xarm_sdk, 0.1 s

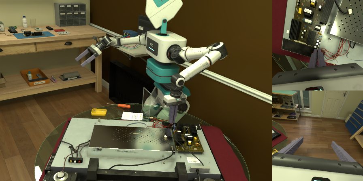R 648 -158 267, 81 11 -57, 13 -99 0, 128. L 232 555 117, 0 0 -100, 99 10 0, 5. Base. Camera 923 1664 888, -34 -84 -42, -94 35 6
right.set_servo_cartesian([648.3, -157.5, 266.8, -179.9, -55.2, 7.6])
right.set_gripper_position(850)
left.set_servo_cartesian([231.7, 554.9, 117.4, -179.9, 0.1, 95.8])
left.set_gripper_position(33)
base.move(0.0, 0.0, 0.0)

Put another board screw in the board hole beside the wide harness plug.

right.set_servo_cartesian([648.3, -157.6, 266.6, -179.9, -55.2, 7.6])
left.set_servo_cartesian([231.8, 555.9, 111.4, -179.9, 0.1, 95.8])
left.set_gripper_position(0)
